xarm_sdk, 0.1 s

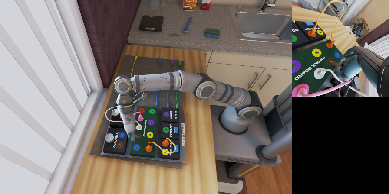R 546 205 970, -5 -1 -100, -21 98 0, 11, tips 14 23 90, 14 56 91, 5 36 63. Base. Camera 448 507 1623, 9 -61 -79, -99 -14 -1
arm.set_servo_cartesian([546.2, 205.1, 970.1, -180.0, -3.1, -168.1])
arm.set_gripper_position(111)
arm.move_thumb(14.3, 23.0, 90.3)
arm.move_index(14.3, 56.0, 91.5)
arm.move_middle(5.0, 36.3, 62.7)
base.move(0.0, 0.0, 0.0)

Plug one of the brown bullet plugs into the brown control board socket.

arm.set_servo_cartesian([547.2, 207.5, 964.5, -180.1, -5.2, -170.9])
arm.set_gripper_position(115)
arm.move_thumb(14.2, 22.4, 91.0)
arm.move_index(13.6, 56.0, 91.1)
arm.move_middle(4.9, 36.2, 63.3)
